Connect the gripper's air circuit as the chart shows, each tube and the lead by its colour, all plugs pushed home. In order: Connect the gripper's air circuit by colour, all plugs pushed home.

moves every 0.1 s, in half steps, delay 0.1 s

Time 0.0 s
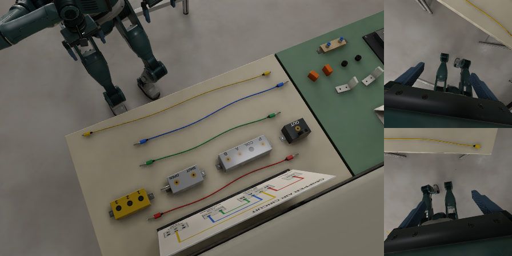C568 R402743425500600500421500438110e334701399 L466746471500600501421501439110e515705526

hold
B503501499
B509504496
B519508492
B528512488
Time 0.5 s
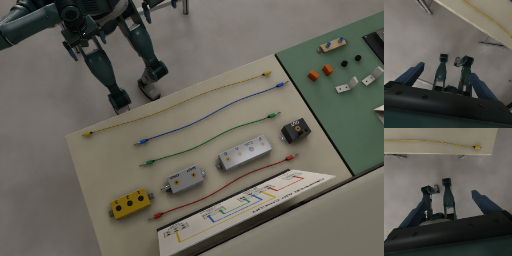C568 R404743424500600500421500439110e335701399 L468746469500600501420501440110e517705524

B537516484
B544519481
B550522478
B555523476
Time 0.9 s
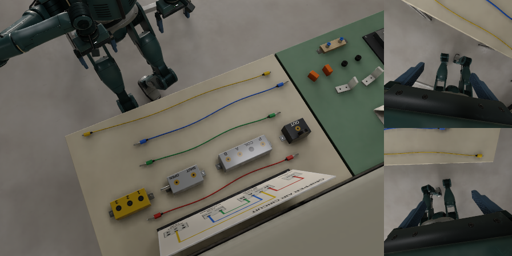C568 R416743414500600500418500443110e344701393 L482746456500600501417501444110e531705511

B559524475
B561526474
B562526473
B561525473
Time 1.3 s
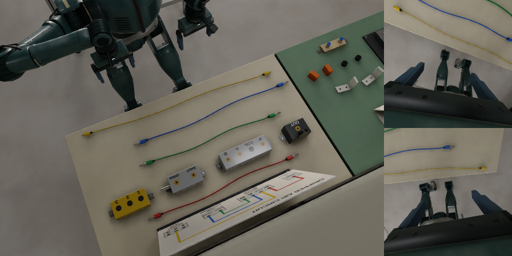C568 R432743398500600500414500450110e359701383 L502746434500600501413501450110e555705486

B559525474
B555523476
B550521479
B544519481
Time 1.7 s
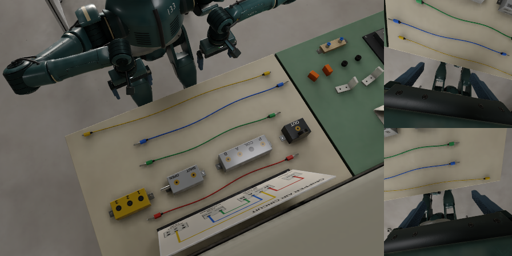C568 R448743382500600500410500456110e373701372 L520746412500600501410501457110e577705459

B537516484
B528512487
B519508492
B510504496
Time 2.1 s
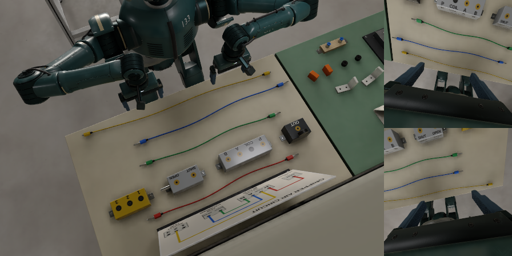C568 R456743371500600500408500461110e382701364 L529747398500600501408501461110e590705440

hold
hold
hold
hold
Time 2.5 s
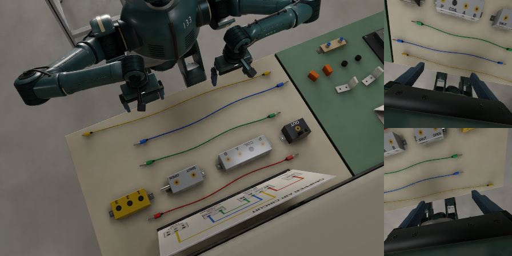C568 R456743370500600500408500461110e383701363 L530746397500600501408501462110e591705438

hold
R505502506506504495460 L506502495502504500460
R513502513515508487460 L513504489504508498460
R523502516522512482460 L517508485506512496460
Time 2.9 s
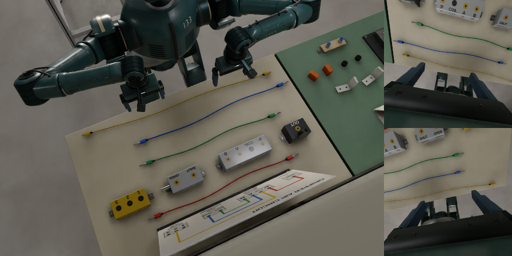C568 R457743371503600503407504463105e383701363 L531747396500600502407501464102e591705438

R527500518524514478460 L521510484506516496460
R529494518524516476460 L522510482506516496460
R531490519526516476460 L522508482506516496467
R533488513526516476463 L522508482508516497500
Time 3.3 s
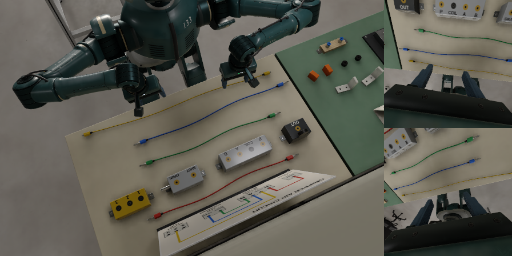C568 R463743375521596519406525476069e379706363 L535748392503600506403505474066e591707436

R533484509524518476500 L522510482508516497500e496496494
R532478507524520476500 L522510482506516498500e494486500
R532476505526520476500 L522508482504516498500e494490498
R534474499524520478500 L522508482506516496500e493490493
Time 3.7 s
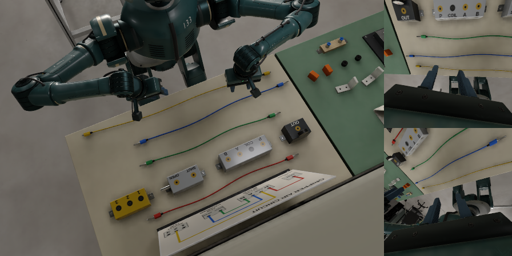C568 R470739377541585532411545495036e376710363 L540751388506599511401507487047e590707434

R535470495524520478500 L522508482506514496500e491486493
R533466491524520478500 L522508482506514496500e493490493
R531466486524520478500 L521510484506516496500
R532464482524522478500 L519510483506516496500
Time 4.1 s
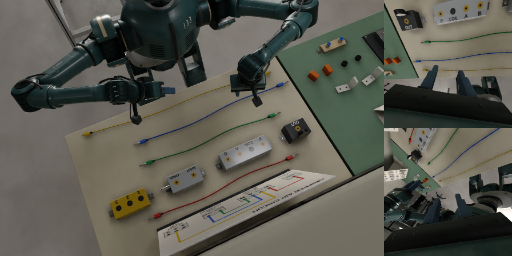C568 R478732375560570538421558518036e374713364 L545752384510598516401510499047e589705433

R530462478524522478500e490506505 L519510483506514496500e493496491
R528460474524522478500 L521510484506514498500e491488493
R526458472522522478500 L521510484506514498500e493492493
R527458468524522480500 L519510483506514496500e491494489
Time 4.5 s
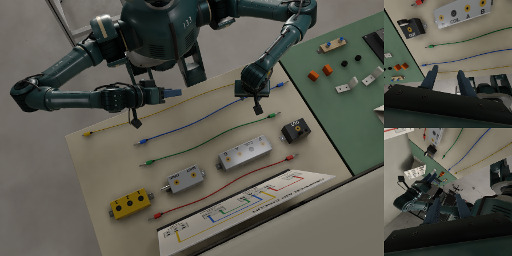C568 R484724370577552538436565541036e372715365 L549755380513597519401511511047e587704430

R523458464524524480500 L519510483506514496500e491494489
R521458460522524480500 L519508483504514496500e491494491
R520458455524524480500 L519510483504514496500e491494491
R518458451524524480500 L521510484506514498500e491496489
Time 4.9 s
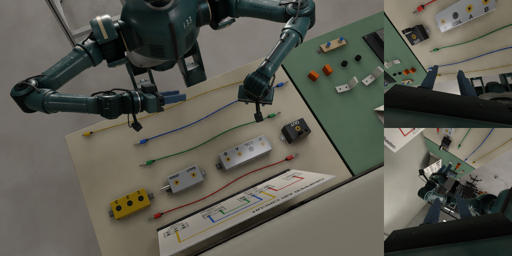C568 R489714362589533531455564562036e371717365 L554757377518596522403513522047e585703428

R514458449524524480500 L521510484506514498500e493502487
R512460447524524482500 L519510483506514496500e493504487
R511462443522526482500 L519510483504514496500e491498489
R509462443522526482500 L519510483504514496500e489494489
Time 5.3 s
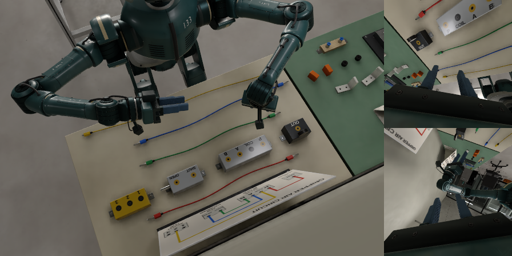C568 R492705350597515518477557579036e371718365 L558759373522594524406513533047e583703426

R507464440524524482500 L519510485506514498500e489494489
R503466438524524482500 L519510485506512498500
R501468436524526482500 L519512485506512496500
R499470434524526482500 L519512485506514496500
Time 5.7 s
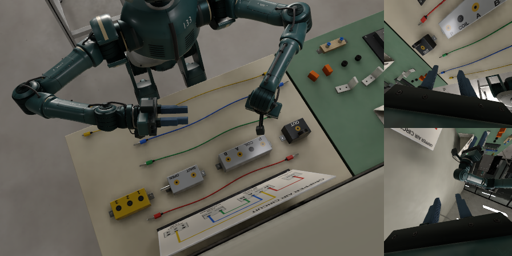C568 R493697337600500500500543590036e372718364 L562761370526593526410513542047e581702423

R495472433524526482500 L519512485504514498500
R493476433523526484500 L519512485504512498500
R493478433523526484500 L519512485504512496500
R491482433523526484500 L519512485506512496500
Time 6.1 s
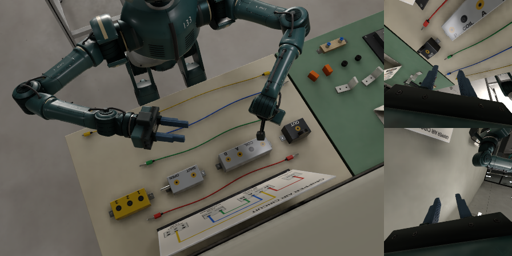C568 R492691322597488479523525594036e373717364 L567764366530591527415512552047e580704420

R487486433523526484500 L519512485506512498500
R485490433523526484500 L519512485504512498500
R485494433523526486500 L519512485504514496500
R483502434525526486500 L517512485504512496500
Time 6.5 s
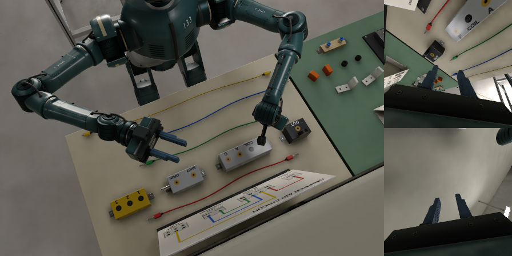C568 R489689307589482458543504590036e375713364 L571766363534590528421512560047e578706418

R481506434525526486500 L517512485504512498500
R481512438525526488500 L519514485504512498500
R481518440527526488500 L519514485506512498500
R479524442527526490500 L517514487506512498500
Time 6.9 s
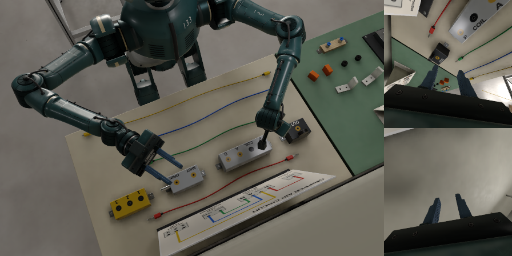C568 R485690293577483439559482579036e378706364 L575769360538588528427510568047e577709416

R478530444527526490500 L517514487504510496500
R480534448527528490500 L519516487504510496500
R482542452527526492500 L519516485504512498500
R482546454527526494500 L517516485504510498500
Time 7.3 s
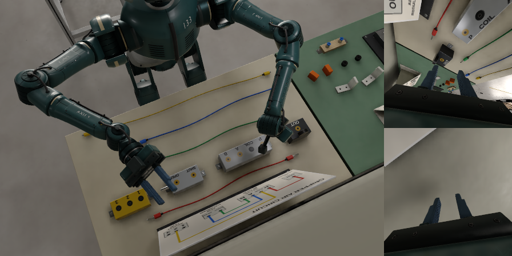C568 R481697282562492422570463560036e382701363 L579773357542586528433509574047e575711413

R481554458529526494500 L517516487504510498500
R483558465528526496500e527496488 L517516487504510498500
R484564471528526496500e523510484 L517518487504510498500
R488572475530526498500e529506484 L517518485504510498500
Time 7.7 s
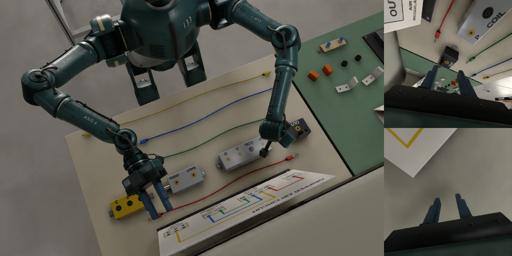C568 R477709273546508412578449536036e388698362 L583776354545585528439507579047e574714411

R490574479530524500500 L517518485504510498500
R493578485530524500500e532512480 L519520487502510498500
R495586492530526502500e534520479 L517522489502510498500
R498592498530524504500e542514479 L517522487504510496500
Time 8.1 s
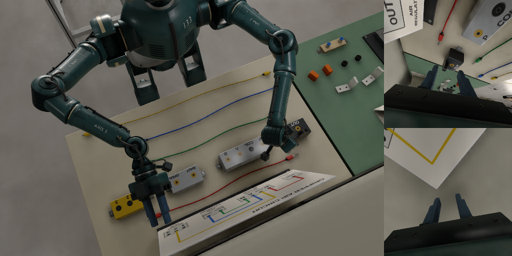C568 R474726269529528409582443508036e394700358 L587780351548584526445505583047e572717409

R504592504530522504500e545508484 L517522487504510496500
R501594508530524506500 L515522489504510498500
R499594512529524508500 L515524489504508498500
R497590514529524508500 L513522489502508498500
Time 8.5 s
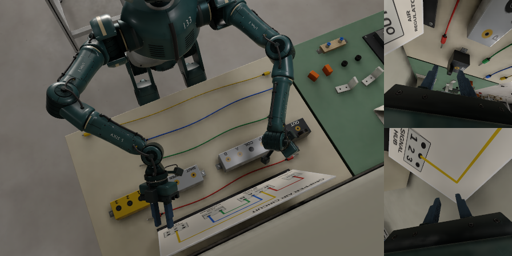C568 R475747270511549414583448481036e404703354 L590785348552582526452503587047e571721407

R493590515527526508500 L513524491502508498500
R489586517527526510500e549522488 L513522493502506498500
R486584519525526510500e549526488 L511524493504506500500
R484580519525528510500e549530490 L509522493502506500500
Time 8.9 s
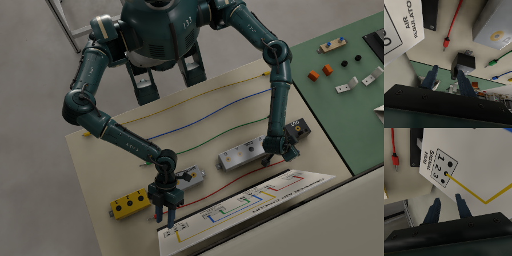C568 R473766273491566426580460455036e414708350 L593791346554581525456502590047e569725405

R480580520525528510500 L509522493502506498500
R480574522523528512500 L508522495
R478570522521530512500 L506522496500502500500
R478564522519530512500 L504522496500504500500
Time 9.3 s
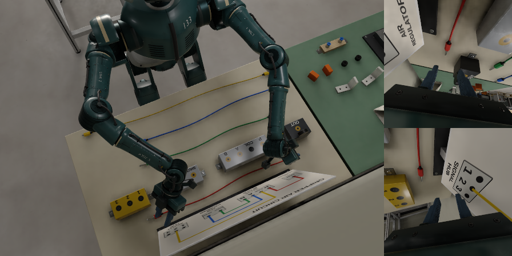C568 R468783278471577443570477433036e424716348 L595795345555580524459501591047e567728404

R478562524519532512500 L502522496
R478560524517532511500 L502522498502502500500
R478554524515532511500 L502522498
R482542521511528509500 L502516498
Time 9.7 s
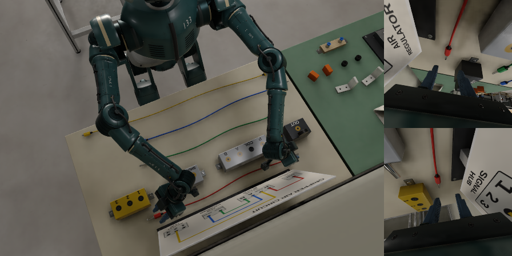C568 R464797283453580463553492416036e434726348 L595801344555580524461500592047e566732403

R487530517509522507500 L500512500
R491518511506516504500 L500508500
R496510506502508502500 L500504500
R498506502500504500500
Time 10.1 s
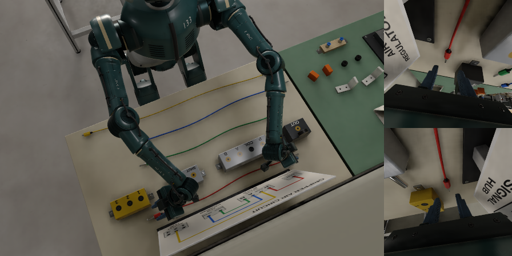C568 R461803286445580476540500408036e441735350 L595803344555580524461500592047e565734402

hold
hold
hold
R500518496 L500518498500502500497
R498536494 L500538496
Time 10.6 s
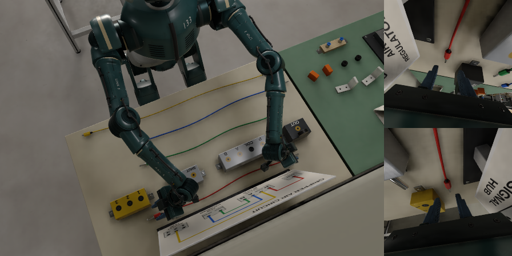C568 R461803286445580476539500408036e442735350 L595803344555580524461500592047e565734402

R498544494502498502500 L500548496
R500540494 L500542496498502498500
R502532498500500500500 L500532498
R500524498 L502524500
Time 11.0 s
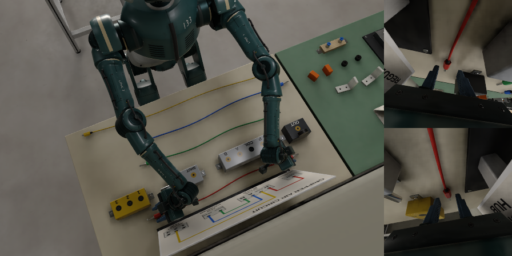C568 R461811285444580477539501408036e447743352 L595812343556580523462500593044e562741401

R500516498 L500516500
R500510500 L500512500
R500510500
hold
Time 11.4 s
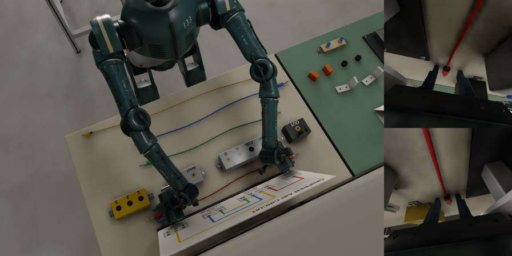C568 R461814284444579476539500408036e449746354 L596815344556580522463501593044e560743401

hold
R500510500502500498464 L500506500500500502460
L500506500500500502460
L500506496500500500460
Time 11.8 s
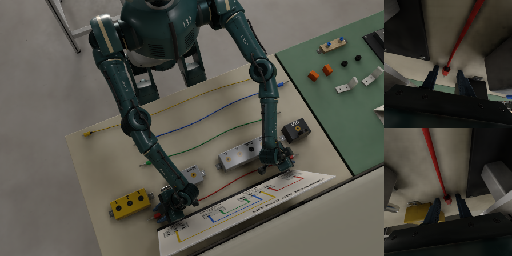C568 R461814284444580476539500408035e449747354 L595815344556580523462500593041e560744401

L502506494
hold
hold
hold
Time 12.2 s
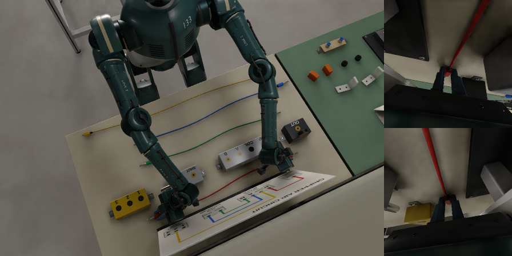C568 R461814284445580476539500408016e449747354 L595815344556580523462500593016e560744401

hold
R500494502500502498500 L502492498496500502500
R504476504500504494500e473460484 L502472498494496504500
R513448509499506490500 L504446502490492505500e537446515
R521428514497508486500 L502428504485492509500
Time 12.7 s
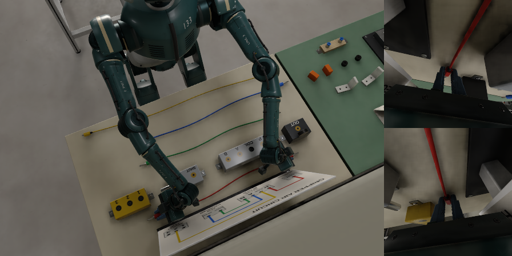C568 R461812285446581477538499407016e446743352 L596813343555581522461502592016e563741402

R532418521496512480500 L504418506483488513500
R542414525496516474500 L503414508479484514500
R552416532494518471500 L503416512475482516500e552434548
R559424539494518469500 L503424514474482518500e548444554
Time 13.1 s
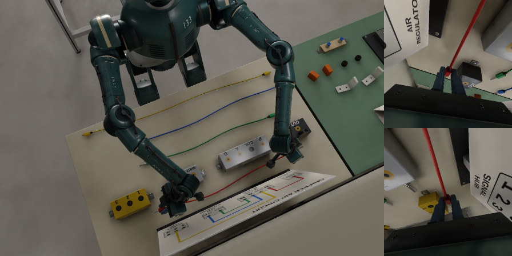C568 R468795289457588478529491405016e438728349 L596796345546587515453510587016e574727409

R565434541494518469500e482452503 L505434514474482518500
R567444541494518469500e486458505 L507444515474482518500
R569452546494518469500e492468503 L507452517475482516500
R572458548494518469500e494476504 L505458518473482516500
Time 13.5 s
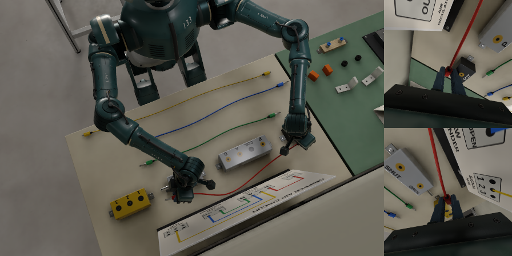C568 R482780298475594478512481403016e434717349 L597780348533594502439520577016e585717421

R574462548494518469500e498480504 L505462516472482518500
R576466550495518467500e502480504 L507466519472482518500
R580472553495518467500 L508472521474482518500
R582474555494518469500 L508472521474482518500
